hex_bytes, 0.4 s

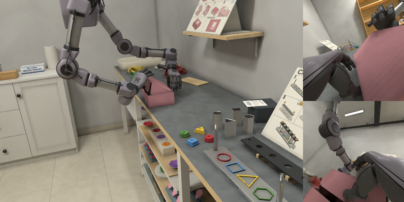R -68 374 1458, 45 33 83, 26 -94 23, 66, tips 16 6 124, 24 86 126, 5 87 125, -14 86 122, -36 87 109. L 79 460 1512, -19 90 -39, -26 34 90, 57, tips 15 -11 124, 24 -83 125, 5 -83 125, -14 -83 122, -36 -83 110. Base. Camera 1318, -3 33 94, 100 8 0

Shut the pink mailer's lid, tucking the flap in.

7B180884F8008008004DD7F3811805800800800800800800800800800800800800800800800800800800689800800800800800800800800800800800800800800800800800800
